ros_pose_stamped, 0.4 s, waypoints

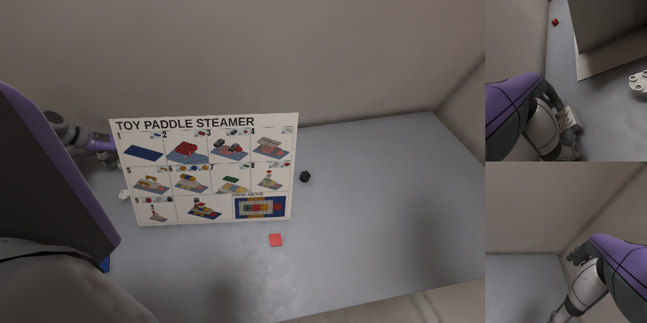R 495 -191 599, 0 0 -100, 100 0 0, 96, tips 15 -12 123, 21 106 124, 4 106 125, -13 107 122. L 293 575 14, 0 1 -100, -80 60 1, 15, tips 18 -25 107, 17 -66 108, 7 -43 68, -10 -40 59. Base. Head 30 55. Camera 127 36 615, 50 29 -82, 50 -87 0
right_pose: {position: {x: 0.4946, y: -0.1915, z: 0.5989}, orientation: {x: -0.707, y: -0.708, z: -0.001, w: 0.000}}
right_gripper: {position: 0.0960}
right_thumb: {thumb_x: 0.0149, thumb_y: -0.0121, thumb_z: 0.1231}
right_index: {index_x: 0.0211, index_y: 0.1057, index_z: 0.1242}
right_middle: {middle_x: 0.0040, middle_y: 0.1063, middle_z: 0.1253}
right_ring: {ring_x: -0.0125, ring_y: 0.1067, ring_z: 0.1216}
left_pose: {position: {x: 0.2932, y: 0.5751, z: 0.0143}, orientation: {x: -0.445, y: 0.896, z: 0.005, w: 0.002}}
left_gripper: {position: 0.0154}
left_thumb: {thumb_x: 0.0176, thumb_y: -0.0245, thumb_z: 0.1071}
left_index: {index_x: 0.0174, index_y: -0.0665, index_z: 0.1080}
left_middle: {middle_x: 0.0066, middle_y: -0.0433, middle_z: 0.0676}
left_ring: {ring_x: -0.0098, ring_y: -0.0404, ring_z: 0.0590}
base: {forward: 0.0000, left: 0.0000, turn_left: 0.000}
head: {pan: 0.524, tilt: 0.959}

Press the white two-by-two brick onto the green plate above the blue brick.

right_pose: {position: {x: 0.4930, y: -0.1918, z: 0.5992}, orientation: {x: -0.707, y: -0.707, z: 0.000, w: 0.000}}
right_thumb: {thumb_x: 0.0149, thumb_y: -0.0120, thumb_z: 0.1231}
left_pose: {position: {x: 0.2536, y: 0.5637, z: 0.0543}, orientation: {x: -0.606, y: 0.796, z: 0.003, w: 0.002}}
left_gripper: {position: 0.0012}
left_thumb: {thumb_x: 0.0178, thumb_y: -0.0346, thumb_z: 0.1032}
left_index: {index_x: 0.0195, index_y: -0.0541, index_z: 0.1025}
left_middle: {middle_x: 0.0066, middle_y: -0.0433, middle_z: 0.0642}
left_ring: {ring_x: -0.0098, ring_y: -0.0415, ring_z: 0.0569}
